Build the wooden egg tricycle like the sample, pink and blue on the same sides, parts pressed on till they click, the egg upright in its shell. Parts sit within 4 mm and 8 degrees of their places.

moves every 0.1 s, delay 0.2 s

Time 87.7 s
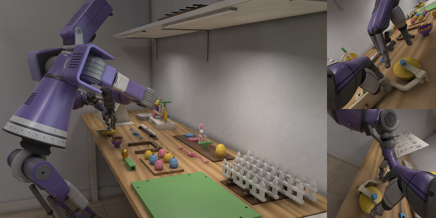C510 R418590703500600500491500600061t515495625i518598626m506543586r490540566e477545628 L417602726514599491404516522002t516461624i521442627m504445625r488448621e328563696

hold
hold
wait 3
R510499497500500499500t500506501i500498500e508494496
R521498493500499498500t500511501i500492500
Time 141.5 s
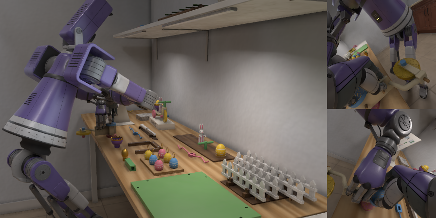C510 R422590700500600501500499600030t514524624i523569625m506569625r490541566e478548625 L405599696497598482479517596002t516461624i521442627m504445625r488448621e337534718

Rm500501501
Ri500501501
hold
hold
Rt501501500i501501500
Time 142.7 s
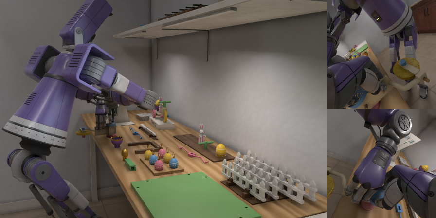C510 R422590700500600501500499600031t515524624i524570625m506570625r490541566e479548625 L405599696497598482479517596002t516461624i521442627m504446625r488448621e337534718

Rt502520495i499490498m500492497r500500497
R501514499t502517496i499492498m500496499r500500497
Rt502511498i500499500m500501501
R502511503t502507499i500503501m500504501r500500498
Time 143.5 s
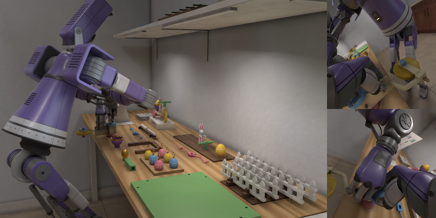C510 R422590699500600499499501600020t514529623i523562624m506565624r490541561e479547625 L404599696497598482479517596002t516460624i521442627m504446625r488449621e336534718

Ri500509500
Rr500500501
hold
hold
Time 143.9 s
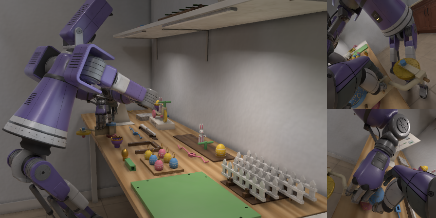C510 R422588700500600500500500600064t515508625i524586626m506587626r490541565e479546625 L405599696497598482479517596002t516460624i521442627m504446625r488448621e336534718

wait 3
R500501500
R500505500
R500510499
R501512499
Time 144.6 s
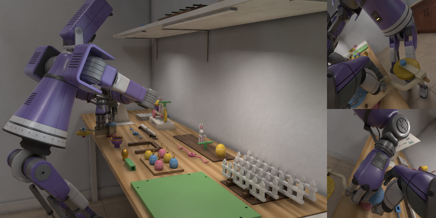C510 R422588700500600500500500600065t515507625i524587626m506587626r490540566e479546625 L405599696497598482479517596002t516460624i521442627m504446625r488448621e336534718

R501510500
R500507500
hold
hold
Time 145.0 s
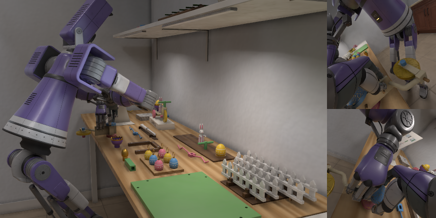C510 R423592700500600500500500600065t515507625i524587626m506587626r490540566e478548624 L405599696497598482479517596002t516460624i521442627m504446625r488448621e336534718

hold
Rt500504500i500496500m500495500
hold
Rt500504500i500496500m500495500
Rt500504500i500496500m500495500
Ri500495500m500499500
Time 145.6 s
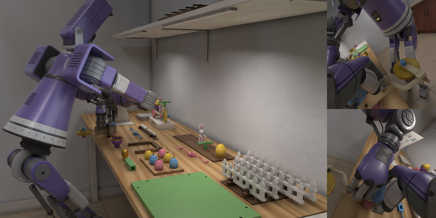C510 R422593700500600500500500600059t515510625i524584626m506584626r490540566e478549624 L405599696497598482479517596002t516460624i521442627m504445625r488448621e337534718

Rt500500499i500500499m500499500
Rt500507500i499498500m500496499r500500499
Rt501514498i499494499m500493498r500500497
Rt501518498i499492500m500491498
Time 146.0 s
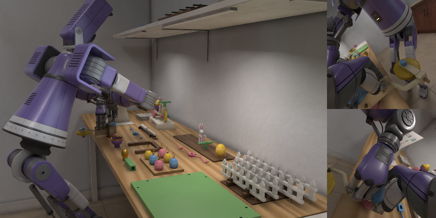C510 R422593700500600500500500600057t515510624i524582625m506582626r490540566e478549624 L405599696497598482479517596002t516460624i521442627m504445625r488448621e337534718

Rr500500497
Rt501518498i499490499m500489498r500500497
hold
Rr500500497
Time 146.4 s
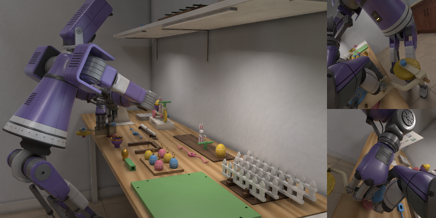C510 R422593700500600500500500600054t515513624i524581626m506581625r490541562e478549624 L405599696497598482479517596002t516460624i521442627m504445625r488448621e337534718

Rm500490498
R500499500r500501497
R500498500
R500497500
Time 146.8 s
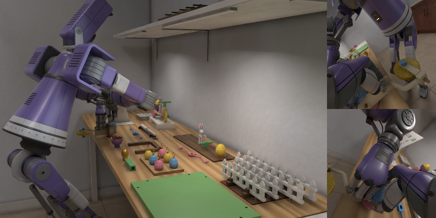C510 R422593700500600500500500600054t515512624i524581625m506580625r490541559e478549624 L405599696497598482479517596002t516460624i521442627m504445625r488448621e337534718

R500497500r500501498
R500497500
hold
hold
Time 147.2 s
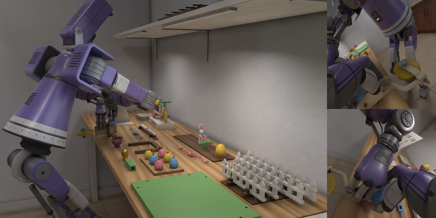C510 R422592700500600500500500600054t515512624i524581625m506580625r490542556e478548624 L405599696497598482479517596002t516460624i521442627m504445625r488448621e337534718

hold
R500502500
R500504500
R500504500
hold
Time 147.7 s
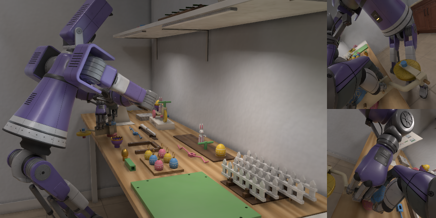C510 R422592700500600500500500600054t515512624i524581625m506580625r490542556e478548624 L405599696497598482479517596002t516460624i521442627m504445625r488448621e336534718

hold
Rt500518497i500491499r500501500
Rt500514499i500494500m500493499
Rt500505500i500498500m500498500r499500500
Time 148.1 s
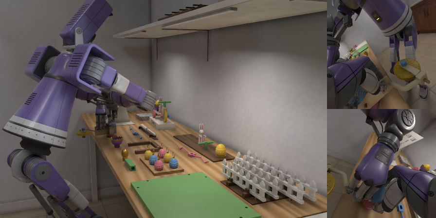C510 R422593700500600500500500600054t515512624i524581625m506580625r490542556e478549624 L405599696497598482479517596002t516460624i521442627m504445625r488448621e337534718

Rt500499500i499501500m500501500r500499500
Rt500499500i499501500m500501500
Rt500498500i500502500m500502500
Rt500498500i500502500m500502500
Rt500496500i500505500m500505500r500500502
Rt500497500i500504500m500504500r500499505
Ri500502500r500499506
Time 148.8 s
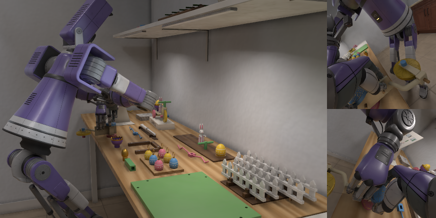C510 R422593700500600500500500600060t515509624i524584625m506584626r490542556e478549624 L405599696497598482479517596002t516460624i521442627m504445625r488448621e337534718

Rr500499506
Rr500499505
Rr500499504
hold
